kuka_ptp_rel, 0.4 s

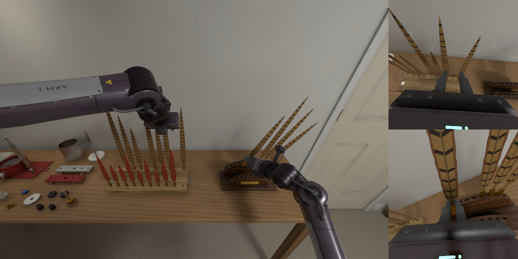R joints 11 18 9 105 -42 -43 -117, 648 -260 172, 86 20 -46, 0 -92 -40, 11. L joints 126 29 -109 97 -67 -11 157, 642 107 353, 71 0 -70, 0 -100 0, 28. Torso joints 697. Base. Head 0 31. Camera 146 -1 651, 85 0 -53, 0 -100 0

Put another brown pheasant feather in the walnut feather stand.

R: PTP_REL {A1 2.61, A2 4.53, A3 12.35, A4 -12.63, A5 -12.58, A6 13.82, A7 4.58}
R: GRIP(7.1)
L: PTP_REL {A1 1.36, A2 7.86, A3 -2.01, A4 -2.55, A5 2.81, A6 2.67, A7 -10.27}
